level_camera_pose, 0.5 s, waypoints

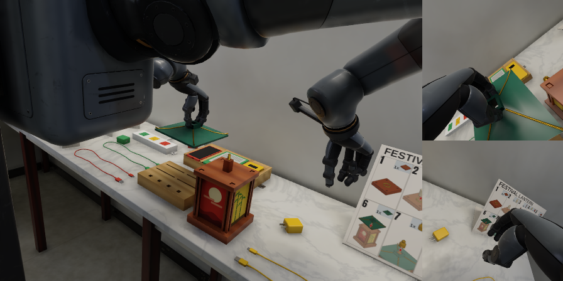R 314 294 591, 0 100 -1, 89 0 46, 30, tips 17 23 124, 26 71 125, 6 70 125, -13 40 66. L -23 289 881, -1 100 0, -63 -1 -78, 28, tips 17 -24 124, 25 -68 125, 6 -69 124, -13 -42 57. Base. Camera 537, 4 36 93, 99 -10 0
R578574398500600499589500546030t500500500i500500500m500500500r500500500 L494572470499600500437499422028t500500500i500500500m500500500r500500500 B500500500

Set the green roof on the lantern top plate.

R578574398500600499589500546031t500499500r500501499 L519567439500600499439499421013t504473492i499515495m500511496r500501501
